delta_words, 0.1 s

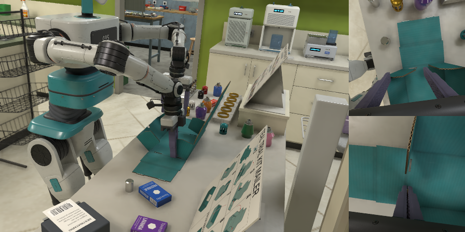R 44 599 1071, 10 99 -4, 35 0 94, 3. L 38 523 1317, 0 100 0, 94 0 -33, 89. Base. Camera 1415, 3 38 92, 100 -8 0

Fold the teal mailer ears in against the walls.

R left 2 down 11 near 1 ccw 1 close 2 L right 1 near 1 tipaway 0 B500500500
